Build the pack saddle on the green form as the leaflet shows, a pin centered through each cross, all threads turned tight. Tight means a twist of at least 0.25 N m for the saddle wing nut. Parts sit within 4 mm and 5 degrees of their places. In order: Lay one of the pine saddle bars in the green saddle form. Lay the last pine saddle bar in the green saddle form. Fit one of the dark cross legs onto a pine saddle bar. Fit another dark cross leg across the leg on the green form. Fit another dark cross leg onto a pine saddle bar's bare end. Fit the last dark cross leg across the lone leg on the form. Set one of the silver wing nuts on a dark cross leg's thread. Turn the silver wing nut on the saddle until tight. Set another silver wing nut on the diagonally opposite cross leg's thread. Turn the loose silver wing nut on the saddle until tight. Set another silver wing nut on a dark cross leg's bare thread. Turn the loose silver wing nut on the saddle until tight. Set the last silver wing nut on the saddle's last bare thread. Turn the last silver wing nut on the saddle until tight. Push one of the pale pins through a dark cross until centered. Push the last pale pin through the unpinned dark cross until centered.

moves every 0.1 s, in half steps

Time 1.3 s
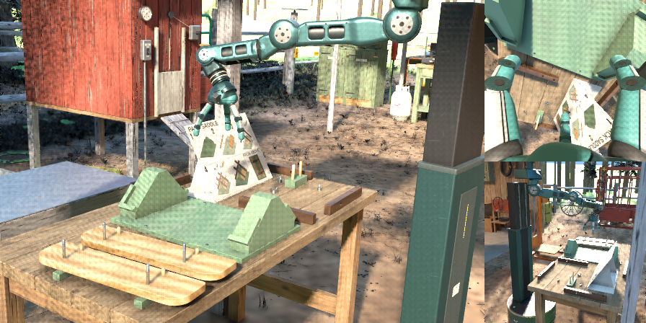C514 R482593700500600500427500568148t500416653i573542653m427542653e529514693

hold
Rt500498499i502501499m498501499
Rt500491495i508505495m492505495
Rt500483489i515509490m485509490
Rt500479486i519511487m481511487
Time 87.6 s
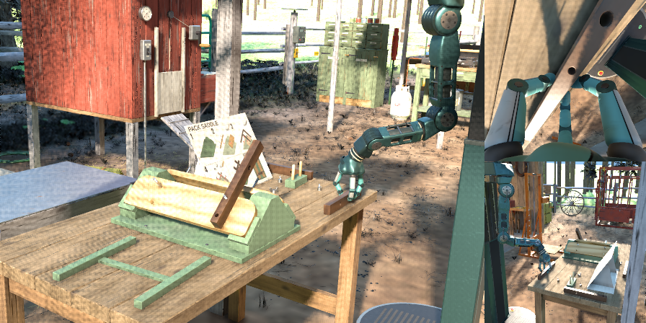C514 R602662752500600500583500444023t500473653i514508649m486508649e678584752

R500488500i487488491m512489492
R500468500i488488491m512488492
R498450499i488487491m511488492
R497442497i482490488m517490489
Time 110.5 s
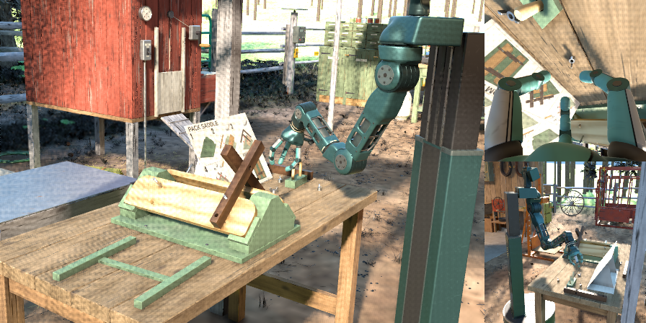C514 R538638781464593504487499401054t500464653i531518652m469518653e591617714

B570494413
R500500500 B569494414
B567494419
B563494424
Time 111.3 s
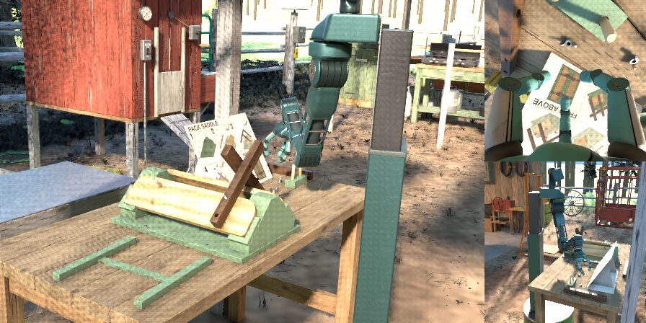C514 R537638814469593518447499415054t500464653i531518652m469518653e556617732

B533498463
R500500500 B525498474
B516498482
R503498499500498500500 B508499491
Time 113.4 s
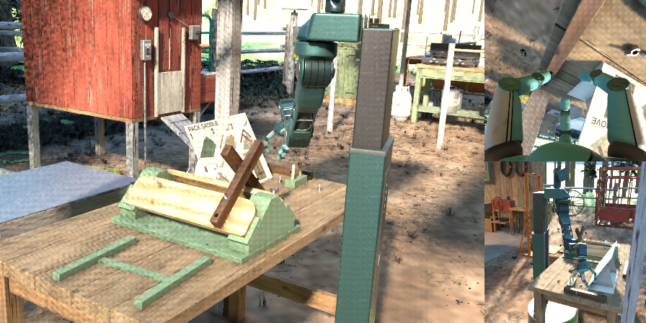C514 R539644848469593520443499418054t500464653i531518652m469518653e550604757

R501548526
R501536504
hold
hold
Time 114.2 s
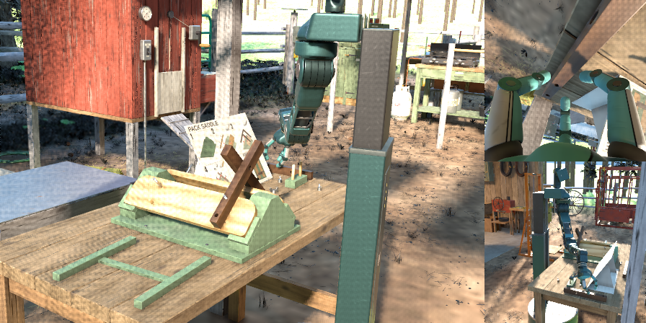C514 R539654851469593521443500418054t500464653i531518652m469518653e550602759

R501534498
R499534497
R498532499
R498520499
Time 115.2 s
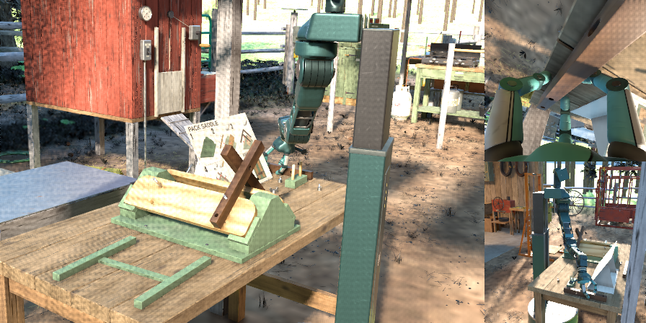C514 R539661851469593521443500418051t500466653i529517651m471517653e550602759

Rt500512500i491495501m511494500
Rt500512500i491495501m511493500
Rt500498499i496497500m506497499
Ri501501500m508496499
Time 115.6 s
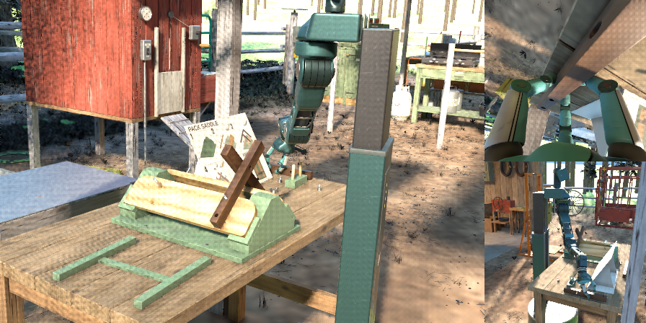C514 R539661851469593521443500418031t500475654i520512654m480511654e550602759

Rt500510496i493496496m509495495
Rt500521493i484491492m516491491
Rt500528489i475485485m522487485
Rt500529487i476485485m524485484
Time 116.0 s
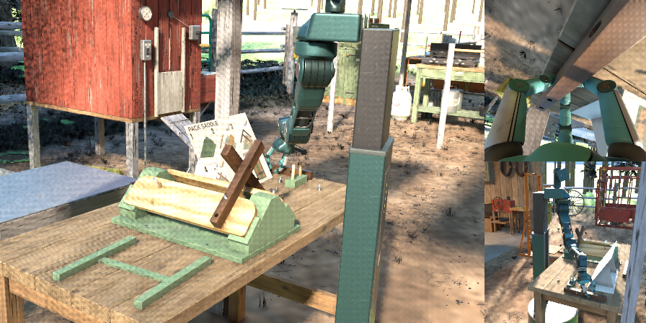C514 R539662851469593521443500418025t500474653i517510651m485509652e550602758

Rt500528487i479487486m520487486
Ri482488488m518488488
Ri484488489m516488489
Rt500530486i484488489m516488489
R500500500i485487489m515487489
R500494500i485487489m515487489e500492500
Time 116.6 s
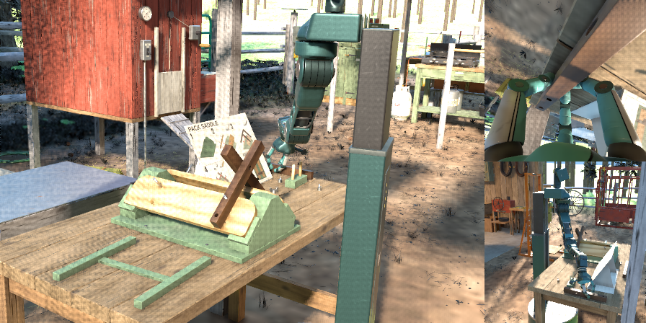C514 R539662851469593521443500418020t500473654i513507650m488507650e550602758

R500480500i485486489m514486489e500480500
R499462502i486485489m514486490e500466500
R500448500i487485489m513485490e500460500
R500442500i487485489m513485490e501458498
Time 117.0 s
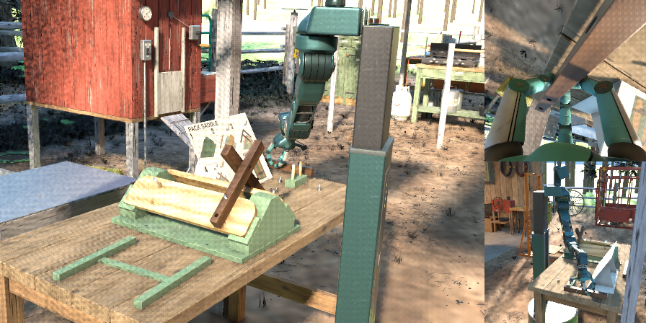C514 R539657851469593521443500418020t500472654i512507650m489507650e550597758

R501450498t500531485i488484489m512485490e501458498
R500456500i488484489m512485490e500456500
R500458500i488484489m511484490e500456500
R500456500i489484490m511484491e500456500
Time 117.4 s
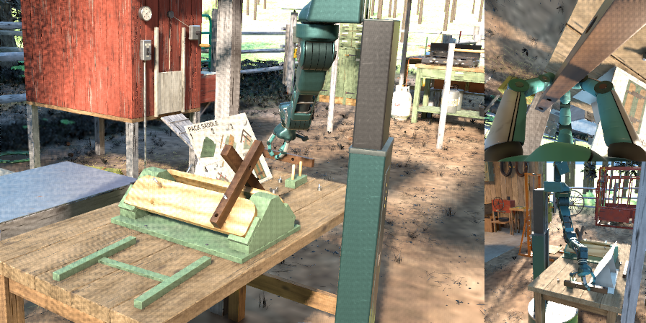C514 R539647851469593521443500418020t500472654i512507650m489507651e550588758

R500454500i489483490m510484491e500456500
R500456500i490483490m509484492e500456500
R500454500i490483490m509484492e500458500
R501460498i490483490m508484492e500458500
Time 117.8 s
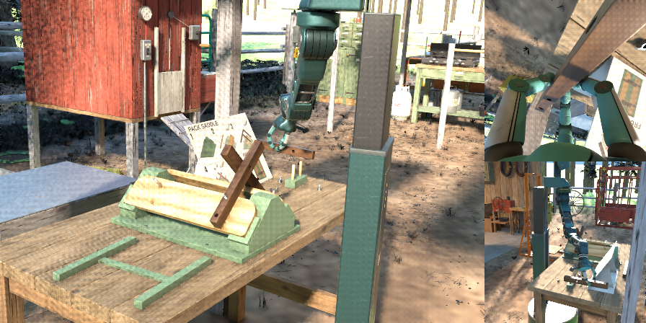C514 R539637851469593521443500418020t500472654i512507650m489507651e550579758

R500460500t500531484i491483490m508484492e500456500
R501468498i491482490m507484492e500456500
R500478500i492482490m507483492e500468500
Ri492482491m506484493
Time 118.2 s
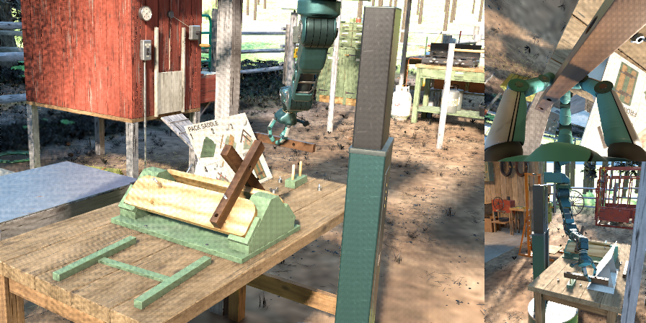C514 R539630851469593521443500418020t500472654i512507650m488507650e550571758

Rt500532484i492482491m506484493
Ri492482491m506484493
R500496500i492482491m506484493
Ri492482491m506484493
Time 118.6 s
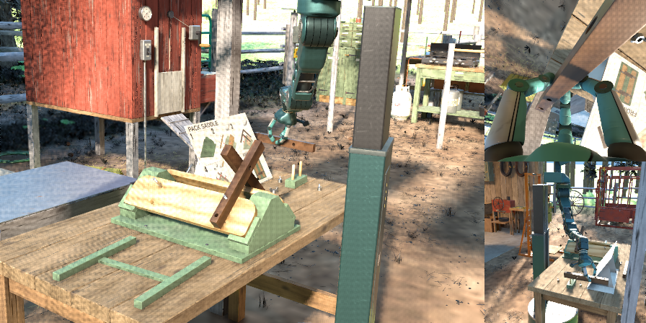C514 R539630851469593521443500418020t500472654i512507650m488507650e550571758

R494480498503500499500i492482491m506484493
R485454499505498498500i492482491m506484493
R476420496508496496500i492482491m506484493
R467392492510492495500i492482491m506484493
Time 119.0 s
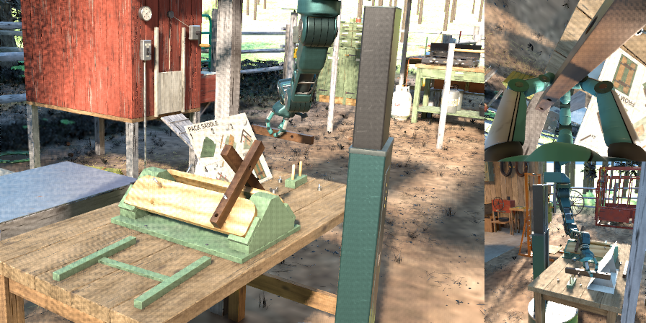C514 R537622851470592524444503417020t500472654i512507650m488507650e549572757

R459376483515490495500i492482491m506484493
R454372473515490493500i492482491m506484493
R449378458513488492500t500532483i492482491m506484493
R444386444512486490500i492482491m506484493
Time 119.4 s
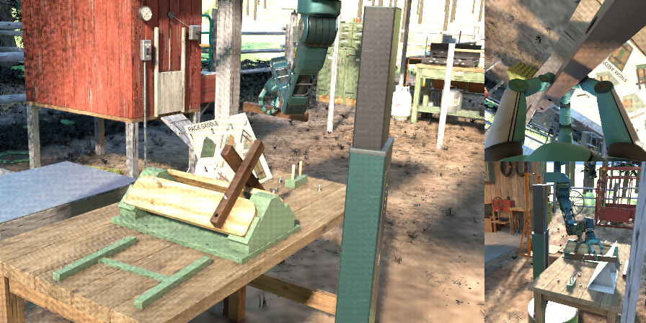C514 R526594845473591532451516414020t500473654i512507650m488507650e545575753

R440404425510482489500i492482491m506484493
R436424407508478488500i492482491m506484493
R434442394507476486500i492482491m506484493
R431458384505476485500i492482491m506484493
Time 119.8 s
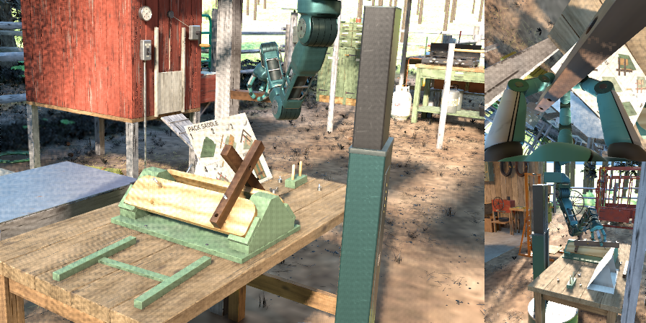C514 R514579826476591535466526410020t500473654i512507650m488507650e538578747

R432468380503476484500i492482491m505484493
R432478380503476486500i492482491m505484493
R433484378503474486500i492482491m506484493
R433488378501474485500i492482492m506484494
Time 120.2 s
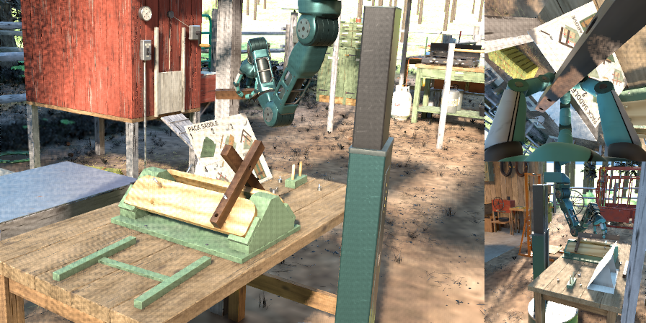C514 R500575801479592534484531406020t500473654i512507650m488507650e530583736

R432490376499474485500i492482492m506484494
R431494378499474485500i492482492m506484494
R432498376499474485500i492482491m506484493
R433502378499474485500i492482491m506484493
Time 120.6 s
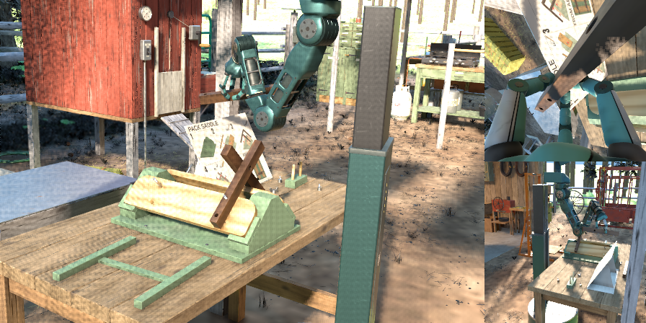C514 R487574776483593531504532406020t500473654i512507650m488507651e522585725

R432504376499474485500i492482491m506484493
R431506378499474485500i492482491m506484493
R431510378499474485500i492482491m506484493
R430514380500474483500i492482491m506484493
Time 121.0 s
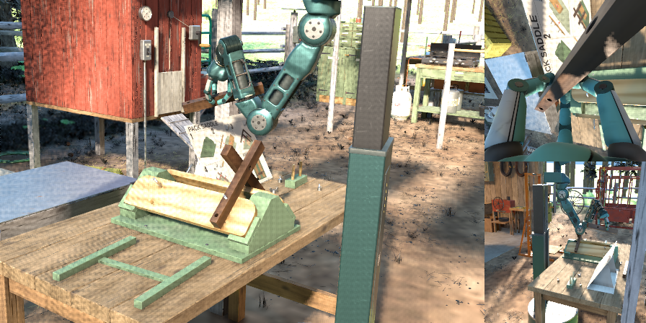C514 R473576751487595529525531408020t500473654i512507650m488507651e515585712

R430520381500474483500i492482491m506484493
R431522384500476483500i492482491m506484493
R432526382499476485500i492482491m506484493
R432528382500476483500i492482491m506484493
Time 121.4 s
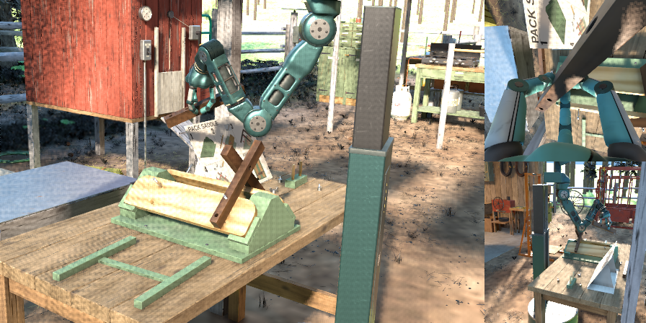C514 R459581727494596528543527414020t500473654i512507650m488507651e510584699

R431530384502476484500i492482491m506484493
R431534384502476484500i492482491m506484493
R435538385500478483500i492482491m506484493
R437542384500478483500i492482491m506484493
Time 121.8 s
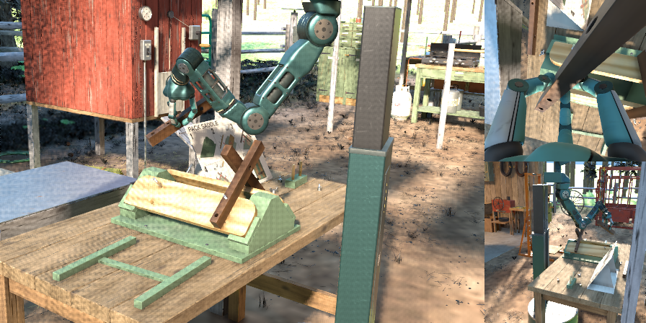C514 R447587707501596529558523422020t500473654i512507650m488507651e505580687

R439546385502476482500i492482491m506484493
R444550384502476482500i492482491m506484493
R449558386503476480500i492482491m506484493
R454570390501476479500i492482491m506484493
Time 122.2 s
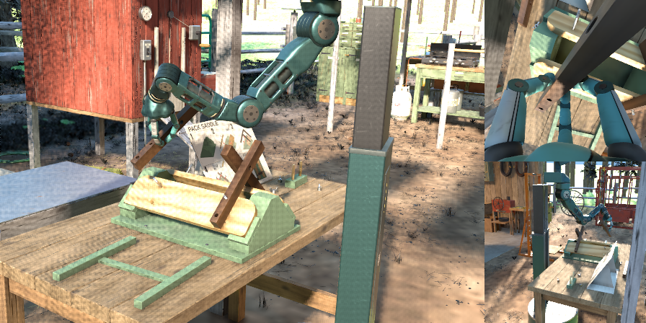C514 R435600680511594533574514435020t500473654i512507650m488507651e500572676

R467580403502476477500i492482491m506484493
R481586423503480480500i492482491m506484493
R495578456501484485500i492482491m506484493
R508562490499492491500i492482491m506484493
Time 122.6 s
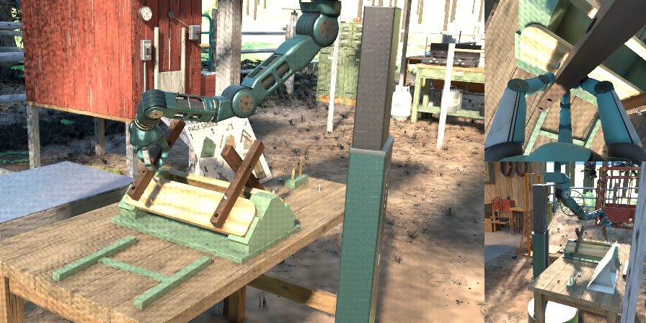C514 R432616667519591537584505445020t500473654i512507650m488507651e495563667

R511540510i492482491m506484493
R509518512500500500500i492482491m506484493
Ri492482491m506484493
Ri492482491m506484493
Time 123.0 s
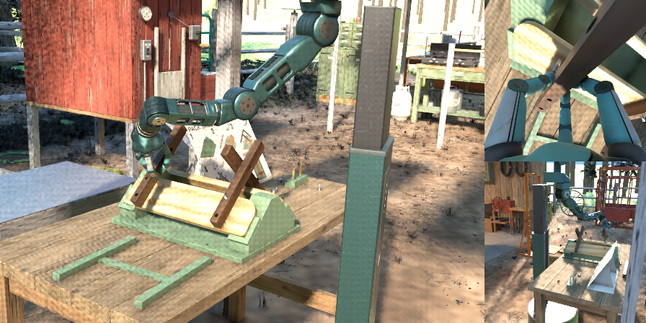C514 R434619668519591536584504446020t500473654i512507650m488507651e496565668

Ri492482491m506484493
R499494510i492482491m506484493
R499486525i492482491m506484493
R501482534i492482491m506484493
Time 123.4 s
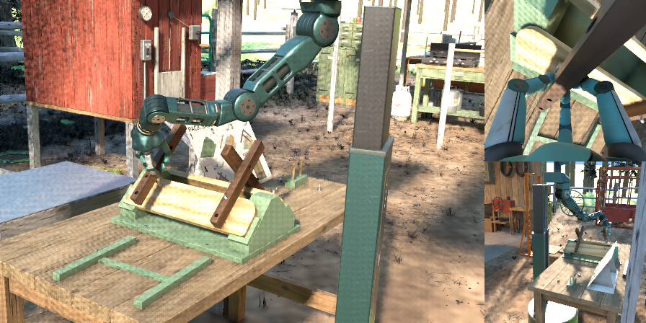C514 R433618671519591536584504446020t500473654i512507650m488507651e496566669

R504486536i492482491m506484493
R503492527i492482491m506484493
R503500514501502498500i492482491m506484493
Ri492482491m506484493
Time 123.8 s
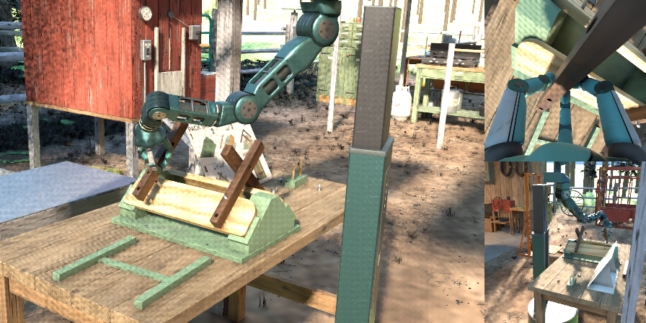C514 R434617675520591536583504445020t500473654i512507650m488507651e497569673

R498502499i492482491m506484493
Ri492482491m506484493
R503500499i492482491m506484493
Ri492482491m506484493
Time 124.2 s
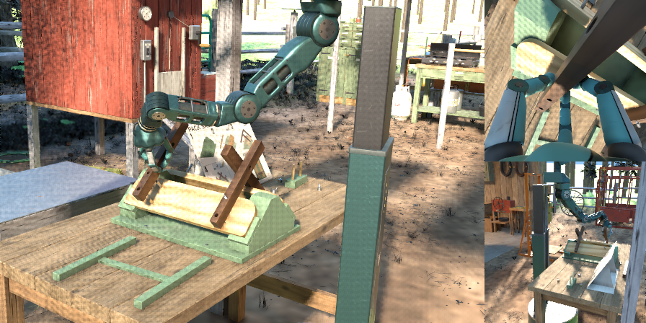C514 R434617675520591536583504445020t500473654i512507650m488507651e497568672

R504498501i492482491m506484493
R501498503i492482491m506484493
R499498504i492482491m506484493
R499500504i492482491m506484493
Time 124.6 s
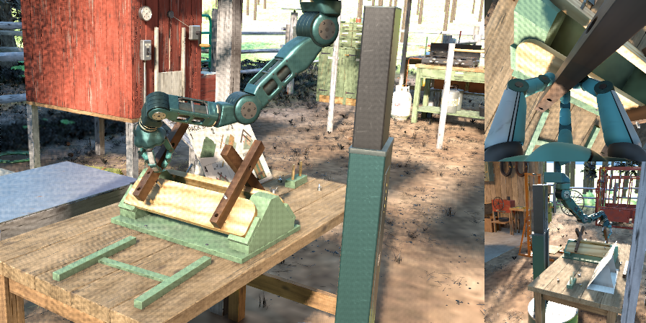C514 R434617676520591536583504445020t500473654i512507650m488507651e497569673

R497500501i492482491m506484493
R499502502i492482491m506484493
R502502501i492482491m506484493
R503504503i492482491m506484493
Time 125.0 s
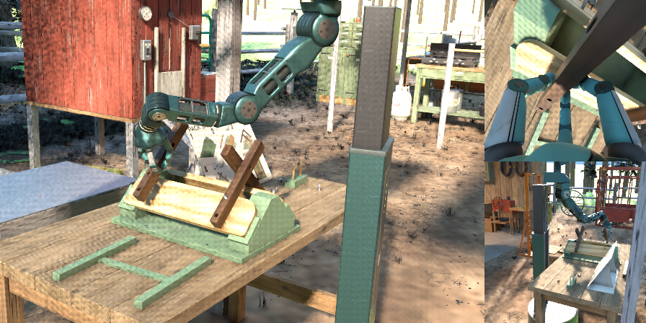C514 R434618676520591536583503445020t500473654i512507650m488507651e497569673

R503504503i492482491m506484493
Ri492482491m506484493
Ri492482491m506484493
Ri492482491m506484493
Ri492482491m506484493
Ri492482491m506484493
R503502503i492482491m506484493
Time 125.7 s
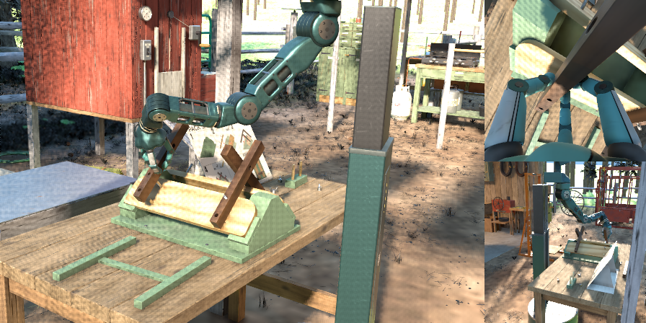C514 R435618676520591536583504445020t500473654i512507650m488507651e498569673

R506506506503498499500i492482491m506484493
R508508507505498498500i492482491m506484493
R504504506506500496500i492482491m506484493
R503502503501502496500i492482491m506484493
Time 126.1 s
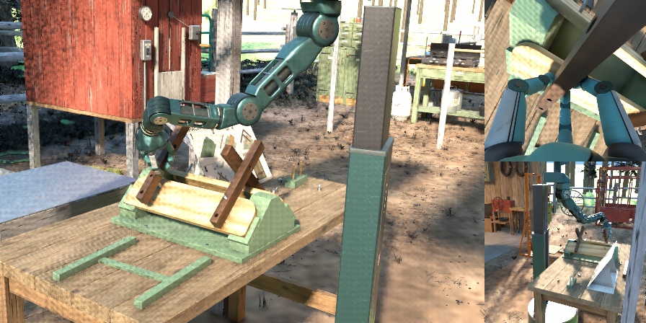C514 R436620678522590539584503445020t500473654i512507650m488507651e498570673

R501502503497506497500i492482491m506484493
R503502503496502501500i492482491m506484493
R502502505502492505500i492482491m506484493
R503504503506490506500i492482491m506484493
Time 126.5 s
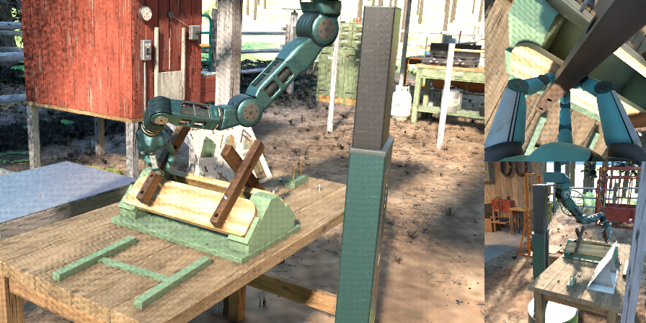C514 R436620678521590538584503446020t500473654i512507650m488507650e499571674

R502500501504498499500i493482491m506484493
R502500501499504496500i493482491m506484493
R501502504494504500500i493482491m506484493
R502504505494502504500i493482491m506484493
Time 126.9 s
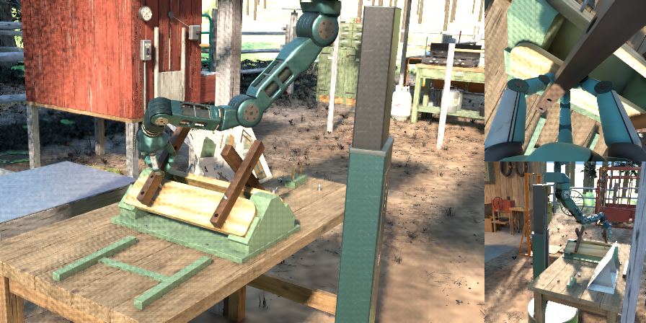C514 R436621679521590538584503446020t500473654i512507650m488507650e500571674

Ri493482491m506484493
Ri493482491m506484493
Ri493482491m506484493
Ri493482492m506484494
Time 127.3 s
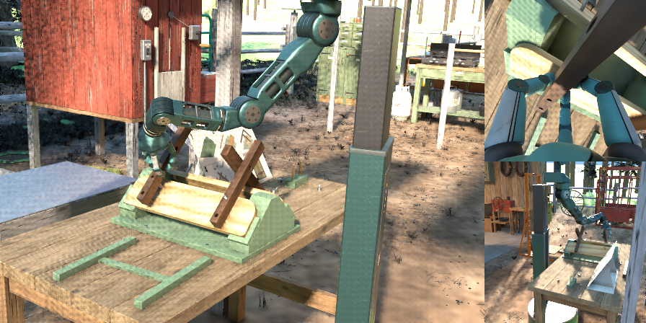C514 R437621679520591536584504445020t500473654i512507650m488507650e500573675

Ri493482492m506484494
R502500501i493482491m506484493
R504504506i493482491m506484493
R507510509i493482491m506484493
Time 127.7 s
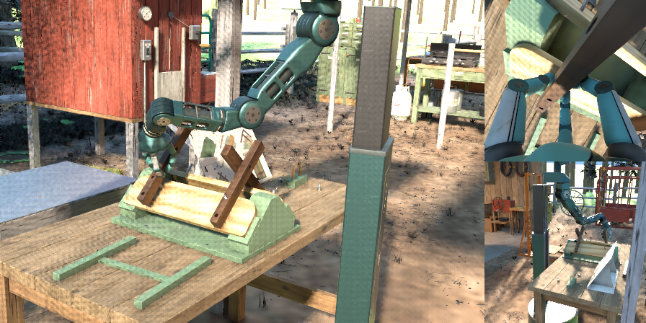C514 R437622680520591536584504445020t500473654i512507650m488507651e501573675

R509514512i493482491m506484493
R510516514i493482491m506484493
R508514513i493483491m506484493
R507510511i493483491m506484493
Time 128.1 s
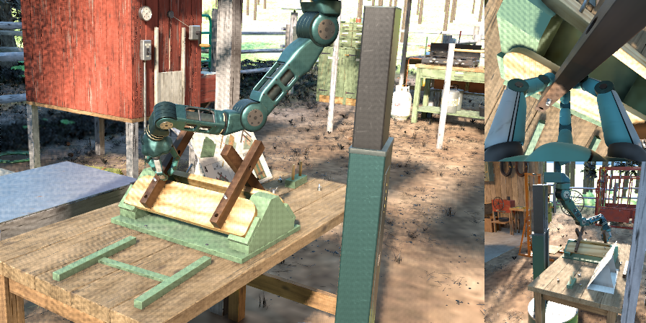C514 R439625682520591536584504445020t500473654i512507650m488507651e503575677

R506506506i493483492m506484493
R504506506i493483492m506484493
Ri493483492m506484493
Ri493483492m506484493
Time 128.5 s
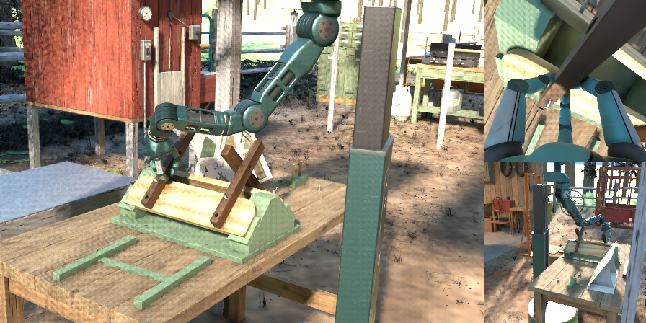C514 R439626683519591536584504446020t500473654i512507650m488507650e504576678

Ri493483492m506484493
Ri493483492m506484493
Rt500525489i492491495m507492496
Rt500509497i498495498m502496499
Rt500499500i501500500m499500500
Rt500499500i501501500m499501500
Rt500499500i502501500m498501500
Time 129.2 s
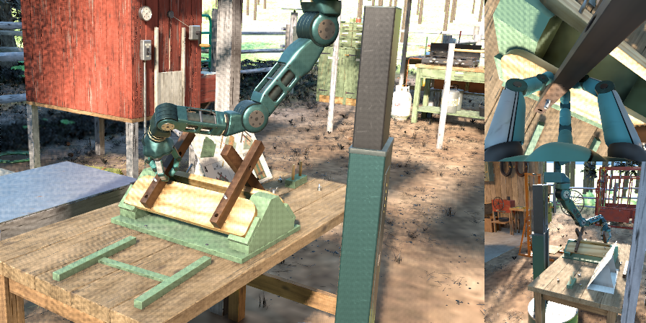C514 R439626683519591537584504446023t500470654i513508650m487507651e504576678

Rt500499499i503502500m497501500
Rt500496499i508504501m493504500
Rt500491498i516509502m483510501
Rt500492499i516509502m482510501
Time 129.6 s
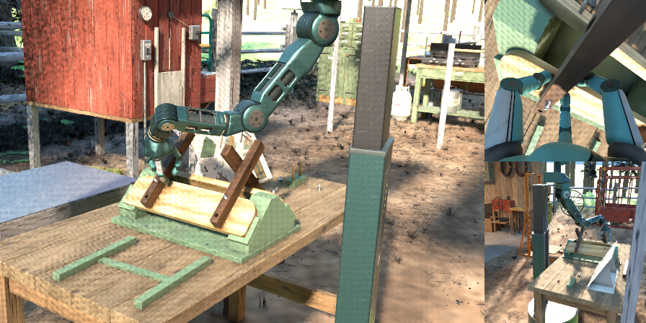C514 R439626683520591537584504445043t500463653i523514651m477513651e504576678

Rt500497500i511506502m488507502
Rt500502500m495503501
hold
hold
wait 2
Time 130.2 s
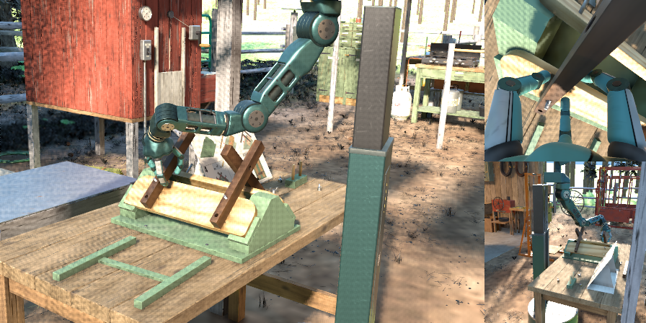C514 R439626683520591537584504445055t500464653i531518653m469518652e504576678

hold
R492486487
R483470475
R478456471
R477452481498504499500
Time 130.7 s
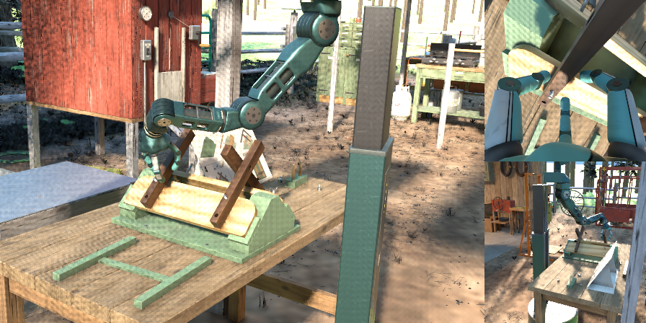C514 R437621679520591537584504445055t500464653i531518653m469518652e501573675

R471438509497512501500
R466424543496522505500
R465424579495530507500
R467430603495534507500
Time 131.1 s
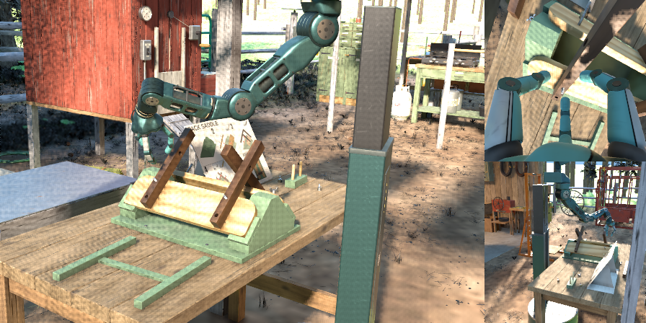C514 R430607686522592531576505435055t500464653i531518653m469518652e493566678

R473442616498536506500
R476448621498538506500
R480454622497538508500
R483454624497536508500
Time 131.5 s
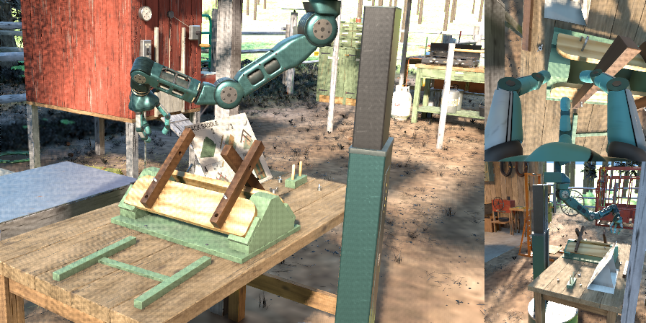C514 R425596710525594523556506417055t500464653i531518653m469518652e484559690

R487458625499536508500
R487458625499536508500
R489458626499536508500
R493456627499536510500
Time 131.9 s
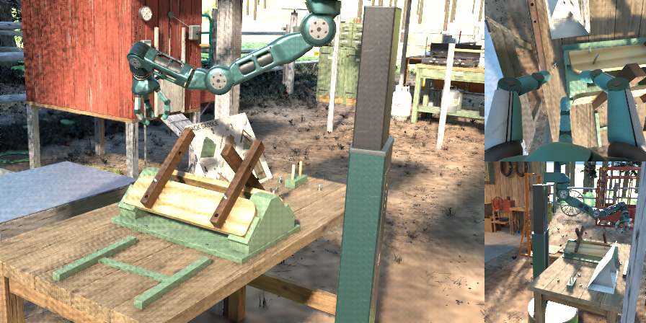C514 R423588735524596515532507406055t500464653i531518653m469518652e478550705

R498458625499536510500
R501460623499536510500
R505458623500534513500
R508460615500532513500
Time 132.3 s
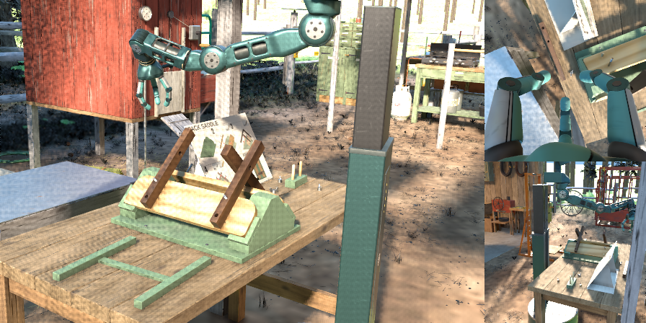C514 R423579760520598508507507400055t500464653i531518653m469518652e475535721

R509466594500526511500
R509472569501520509500
R506486536
hold
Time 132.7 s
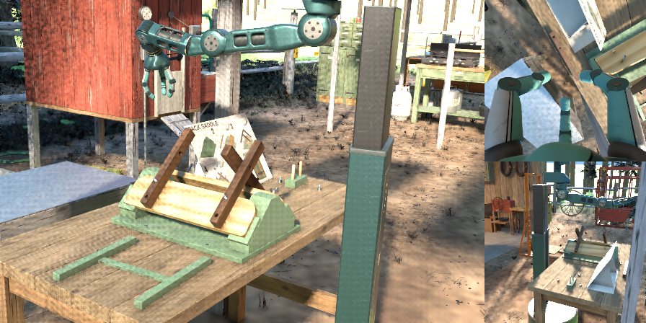C514 R424574776515599505492507401055t500464653i531518653m469518652e475524730

R498500499
R498500499500500500500
hold
hold
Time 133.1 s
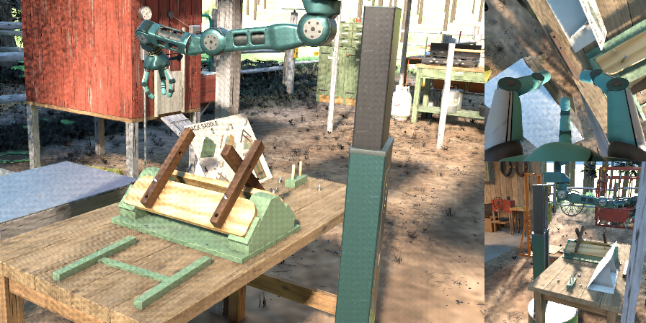C514 R424574776515599505492507401055t500464653i531518653m469518652e475523730

hold
R500504500
R501514498e503522499
R501524498e503534499
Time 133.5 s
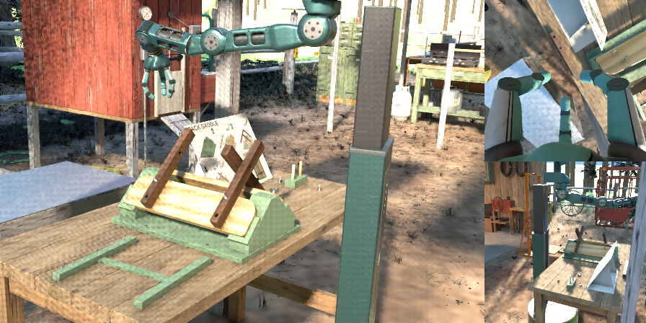C514 R424575776515599505492507401055t500464653i531518653m469518652e475524730

R500534500e500542500
R499540502e500540500
R500550500e500550500
R500556500e500554500
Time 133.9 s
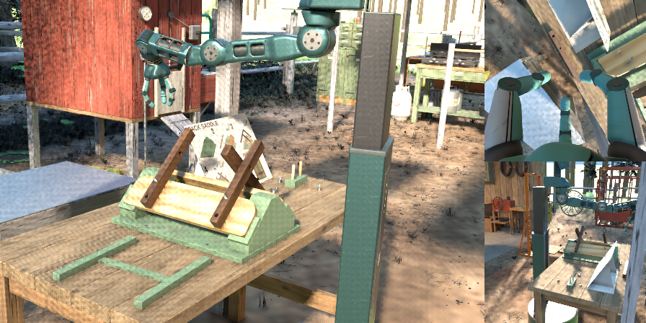C514 R424582776515599505492507401055t500464653i531518653m469518652e475534730

R500562500e500554500
R500558500e500552500
R500550500e500550500
R500548500e500550500
